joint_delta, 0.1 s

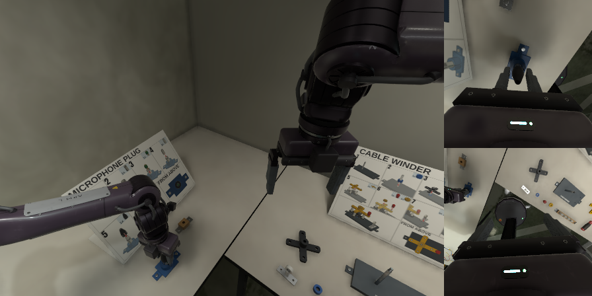R joints 147 35 -117 111 -84 45 157, 416 -154 1218, 0 0 -100, 0 -100 0, 110. L joints 76 42 -98 96 -74 -12 121, 457 183 857, 0 0 -100, -38 -92 0, 34. Torso joints 780. Base. Camera 144 0 1507, 81 0 -58, 0 -100 0

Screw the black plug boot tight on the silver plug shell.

L497500503498499498519466 B500500500
